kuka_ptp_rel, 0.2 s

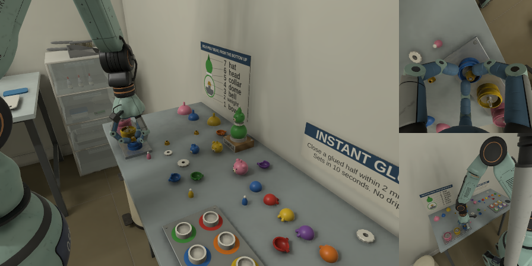R joints -40 23 126 -23 27 -54, 277 231 834, 3 -8 -100, -42 90 -8, 26, tips 0 -21 133, 18 10 133, -18 10 133. Torso joints 239. Base. Camera 145 -501 1239, 38 79 -47, 89 -45 -4

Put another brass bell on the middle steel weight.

PTP_REL {A1 -0.01, A2 -0.14, A3 -0.02, A4 0.12, A5 0.15, A6 -0.12}
GRIP(27.7)
